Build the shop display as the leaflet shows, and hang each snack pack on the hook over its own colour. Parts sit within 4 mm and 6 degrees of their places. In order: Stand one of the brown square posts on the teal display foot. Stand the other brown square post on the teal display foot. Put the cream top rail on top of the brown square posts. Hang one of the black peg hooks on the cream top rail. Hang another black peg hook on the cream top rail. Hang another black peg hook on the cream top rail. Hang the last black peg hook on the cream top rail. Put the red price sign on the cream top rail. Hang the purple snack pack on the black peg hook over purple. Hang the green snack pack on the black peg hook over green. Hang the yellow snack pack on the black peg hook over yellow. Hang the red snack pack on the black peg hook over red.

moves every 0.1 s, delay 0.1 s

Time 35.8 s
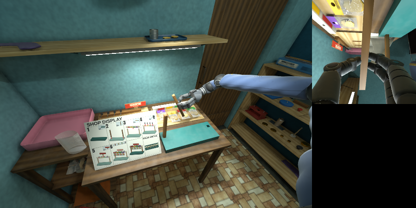C538 R550638425411538476525498403013t500483676i515519678m485518678e659558335 E489537

R561496491496499514500
R560497488496499514500
R559497485496499514500
R559498481497499513500
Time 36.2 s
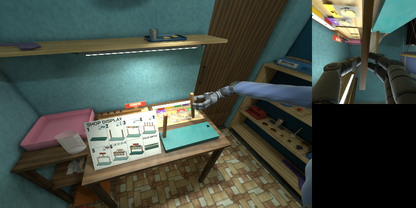C538 R577636420405518474526499403013t500483676i515519678m485518678e667565326 E489537

R556499476497500512500
R551500474497500511500e514521477
R543502474497499509500e511519480
R532503477498499507500e507514487
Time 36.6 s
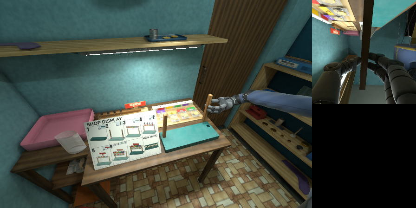C538 R599635410403502474526499403013t500483676i515519678m485518678e674570314 E489537

R518505485
R507509492
R500508496
R499505498
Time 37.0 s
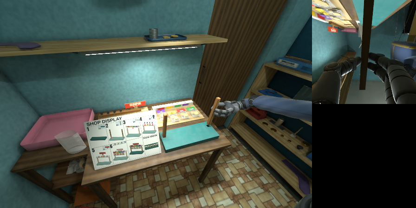C538 R604639406403499474526499403013t500483676i515519678m485518678e675572312 E489537

hold
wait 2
Rt500526487i500477490
hold
R497498499
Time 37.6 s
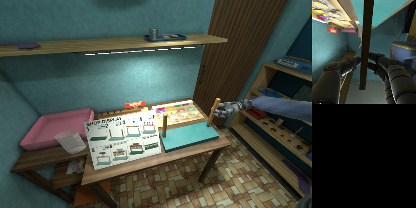C538 R604639406403499474526499403013t500482676i515519678m485518678e675572313 E489537

hold
hold
hold
R500499499
R501500500500499500500
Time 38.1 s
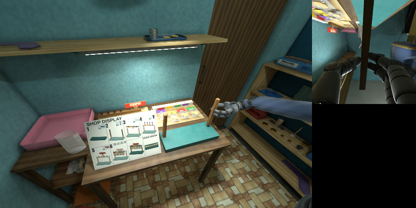C538 R604639406403499474526499403013t500482676i515519678m485518678e675572313 E489537

R502502500500498500500
R502503501501497500500
R502502501
R501502501501498500500
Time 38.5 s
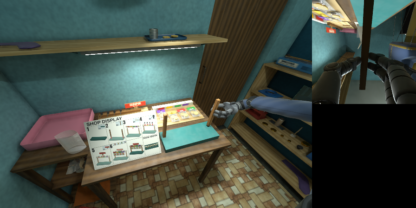C538 R605641407404499471529500404013t500482676i515519678m485518678e673572316 E489537

R501502499
R499502499
R499503498
R499503498
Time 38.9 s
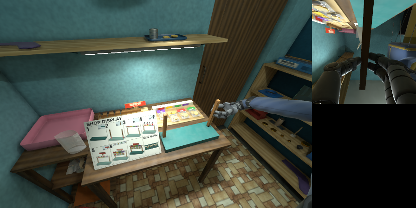C538 R606643407405499470530500405013t500482676i515519678m485518678e672572318 E489537

R500503499
R500503499
R499503499
R499504498
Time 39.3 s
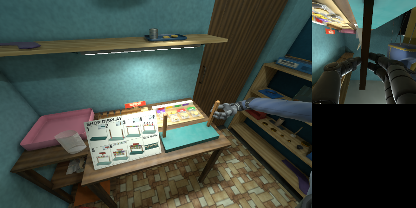C538 R606645407405499470530500405013t500482676i515519678m485518678e671573318 E489537

R499504499
R499504499
R499504499
R499504499
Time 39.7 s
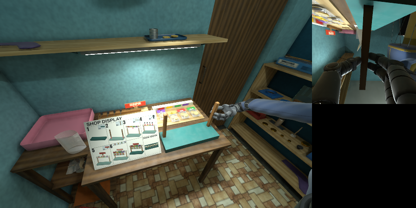C538 R606648407405499470530500405013t500482676i515519678m485518678e670575319 E489537

R499503499
R499503498
R499504498
R499504499
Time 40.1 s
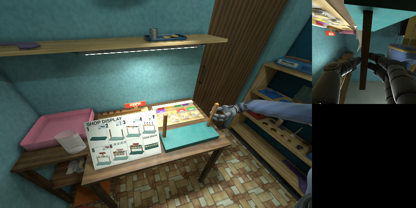C538 R606650407405499470530500405013t500482676i515519678m485518678e670576320 E489537

R499502499
R499501499
hold
R499498499
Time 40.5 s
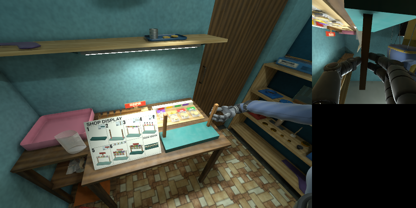C538 R606651407405499470530500405013t500482676i515519678m485518678e669577320 E489537

hold
Rt500526488i500476490m500476489
hold
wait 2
Rt500525488i500478490m500477490
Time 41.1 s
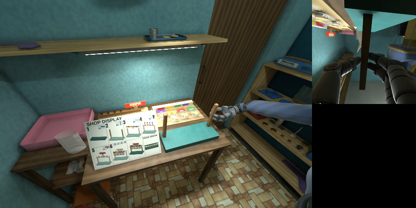C538 R606651407405499470530500405013t500482676i515518678m485518678e669576320 E489537

R500498499t500512495i500489496m500489496
R501498499t500499500i500500501m500500501
R502497499t500498500i500502500m500502500
R504495500t500498500i500503500m500503500
R511492502t500497499i500504499m500504499
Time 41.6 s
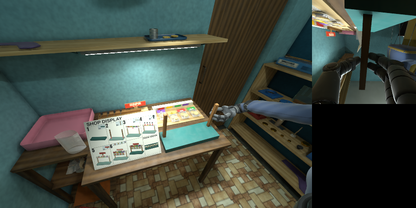C538 R607651408405499470530500405019t500479676i515521678m485520678e669576320 E489537

R517490505t500491500i500508500m500509500
R519488507t500483500i500516500m500516500
R517487510500500499500t500480501i500519500m500519500
R506485519501500497500
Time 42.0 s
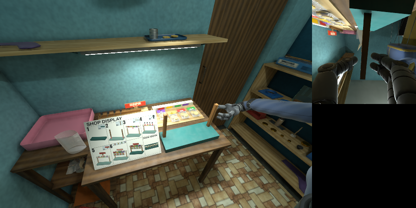C538 R615647411405500470530500405048t500464676i515535678m485535678e669575321 E489537

R491483528502500494500
R474479535502501492500
R463477538503501490500
R454477536504501489500t500499500
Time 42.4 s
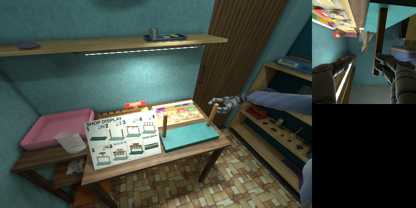C538 R606640425405511471530499404063t500457677i515542678m485542678e663568330 E489537

R448479532505501487500
R444483527504502486500
R443488525504502486500
R442496524504502487500
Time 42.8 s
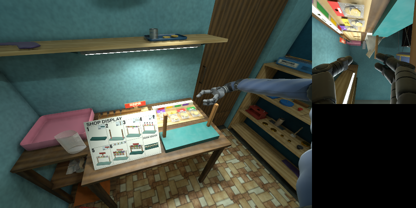C538 R583634439408530473528500404064t500456677i515543678m485542678e655554340 E489537

R442503525504502486500
R445512527504502486500
R449518530505501486500
R455526533505502487500
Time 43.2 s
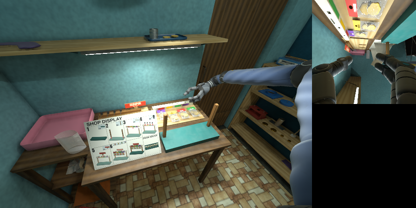C538 R561640451416548476527499404064t500456677i515543678m485543678e639545353 E489537

R461531535504502487500
R469537537503502488500
R474539538504502490500
R481541535503501493500
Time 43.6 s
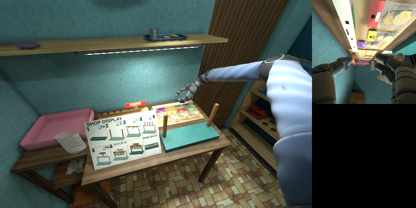C538 R547655467424562480525499403064t500456677i515543678m485543678e618550367 E489537

R487540529
R493533517
R498524506
R501512500
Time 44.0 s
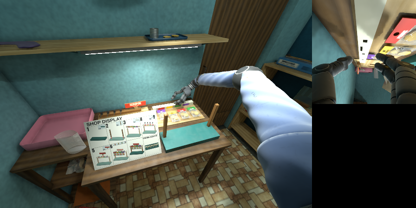C538 R544670475426564480526499403064t500456677i515543678m485543678e604564373 E489537

R500504498
R499501498
R499500499
hold
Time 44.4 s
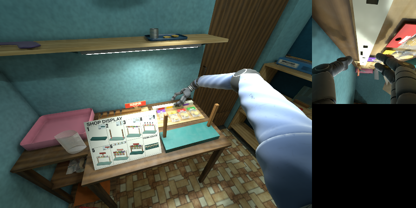C538 R544672476426564481525500403064t500456677i515543678m485543678e604565373 E489537

hold
hold
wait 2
R500498497
hold
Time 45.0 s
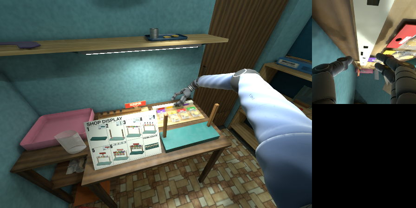C538 R544672476426564481525500403064t500456677i515543678m485543678e604565373 E489537

hold
hold
R499506498t500505500i500495500m500495500
R498513497
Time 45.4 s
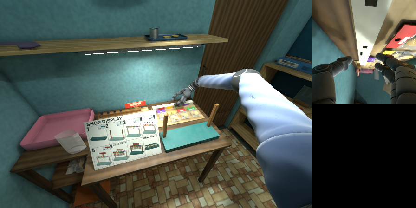C538 R544672475426564481525500403064t500456677i515543678m485542678e604566373 E489537

R498517497500501500500t500505500
R498514498t500505500i500495500m500495500
R499509498t500505500i500495500m500495500
Rt500505500i500495500m500495500
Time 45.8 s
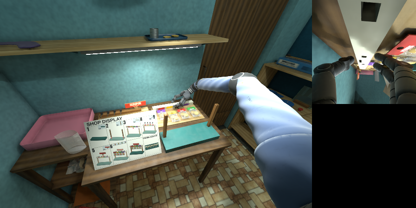C538 R544679475426564481524500403052t500463677i515537678m485537678e602571373 E489537

Rt500505500i500495500m500495500
Rt500505500i500495500m500495500
Rt500505500i500495500m500495500
Rt500505500i500495500m500495500
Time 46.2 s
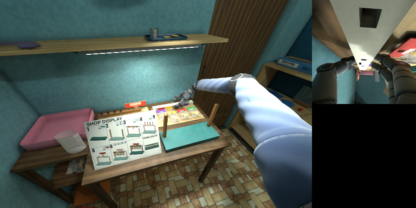C538 R544680475426564481524500403040t500469677i515531678m485531678e603571373 E489537

Rt500502500i500495500m500495500
Rt500500499i500495500m500495500
Ri500495500m500500501
Rt500507498i500497499m500497499
Rt500519494i500489496m500488496
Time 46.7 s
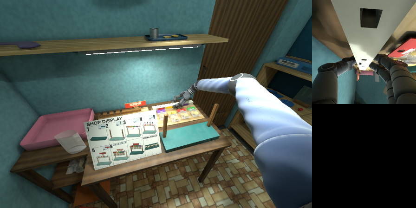C538 R544679475426564481524500403034t500470676i515526678m485526678e603571373 E489537

Rt500529489i500481493m500480492
R499496498t500523491i500484494m500483494
R500486498t500520493i500485495m500485495
R500474497t500521492i500484494m500483494
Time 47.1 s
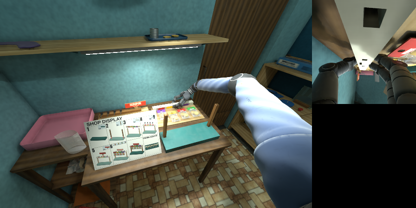C538 R544678475426564481524500403030t500473676i515526678m485525678e603569373 E489537

R501460494t500524491i500481494m500481494
R502452489t500527489i500479492m500479492
R507443483t500528488i500478492m500478492
R511441477
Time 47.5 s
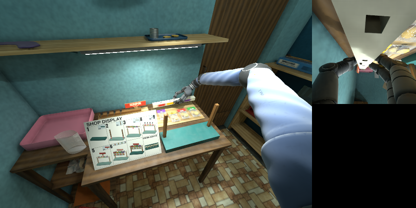C538 R545660471426564482524500403029t500474676i515526678m485525678e613553369 E489537

R515442471
R517447465t500525489i500476491m500483493e536467476
R517453459e538480473
R516458453499498500500e541489471
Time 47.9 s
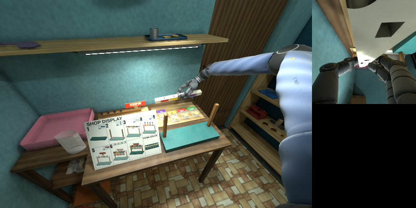C538 R552638457425564483523501403026t500476675i515526678m485522677e632536357 E489537

R515462448e541493468
R513466444e540495465
R510470442498498500500e539497464
R508472440e535496463
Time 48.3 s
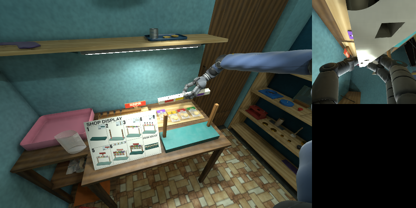C538 R557624435426565482524501403026t500476675i515526678m485522677e652533340 E489537

R505474439e536504461
R504475439499498500500e536511460
R504477439e532510460
R503479442
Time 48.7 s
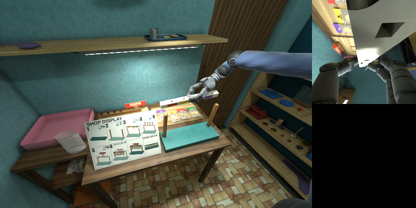C538 R560614410426565481525500403026t500476675i515526678m485523677e668536321 E489537

R501483450
R500489461
R499500477
R499509490
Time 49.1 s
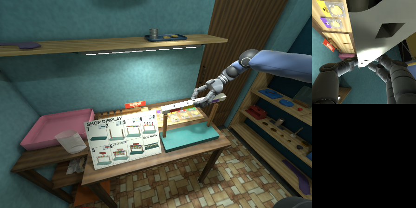C538 R560610394426565481525500403026t500476675i515526678m485523677e676540309 E489537

R499509497
R500504499
hold
R499499498
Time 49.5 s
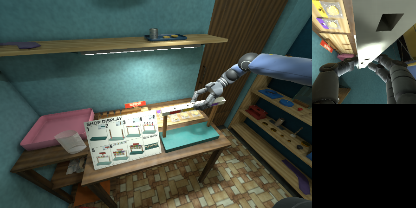C538 R560613393426564480526499403026t500476675i515526678m485523677e676541309 E489537

hold
Rt500524491i500475490m500481493
hold
hold
hold
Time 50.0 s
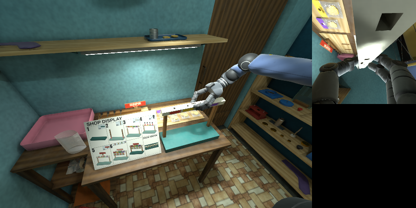C538 R560614393426564480526499403026t500476675i515526678m485523677e676541309 E489537

hold
hold
R498498499
hold
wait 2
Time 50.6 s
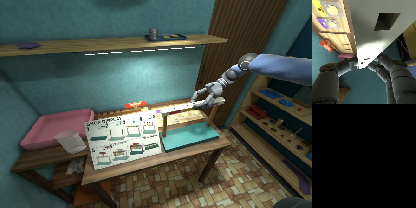C538 R560614393426564480526499403026t500476675i515526678m485523677e676541309 E489537

R499499500497499499500
R499500502493499499500
R499502504489498499500
R499503504488498499500e480488527
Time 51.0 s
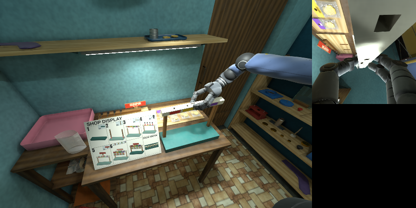C538 R560614394427562473527490404026t500476675i515526678m485523677e673539315 E489537

R498502503490498499500
R499501501
R500502498
R500502498i500474489
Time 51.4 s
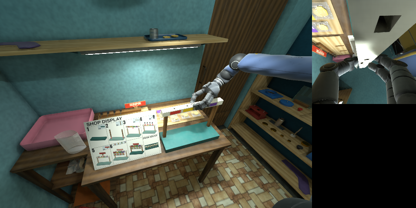C538 R560616395427560466529481406026t500476675i515526678m485523677e669537320 E489537

R499503498
R499503499
R499504499
R499504499
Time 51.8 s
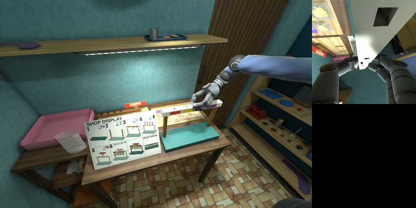C538 R560618395427560466529482406026t500476676i515526678m485523677e669537321 E489537

R499504498
R499504498
R499506499
R499498499
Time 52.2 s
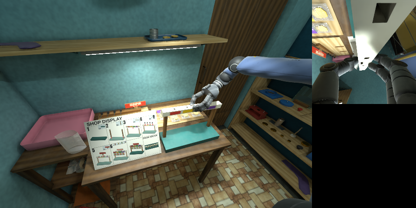C538 R560619396427559466529482406026t500476676i515526678m485523677e669538322 E489537

Rt500526488i500478492
hold
hold
hold
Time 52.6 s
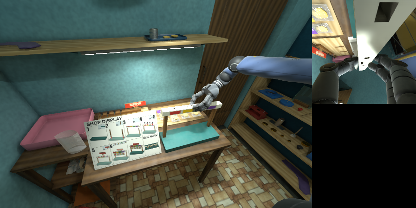C538 R560619395427560466529481406026t500476675i515527678m485523677e669538321 E489537

hold
R499492499
R499487499
R499485498
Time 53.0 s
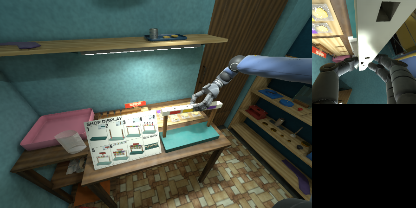C538 R560617395428560466529482406026t500476675i515527678m485523677e669537320 E489537

R499486498
R499489499
R498493499
hold
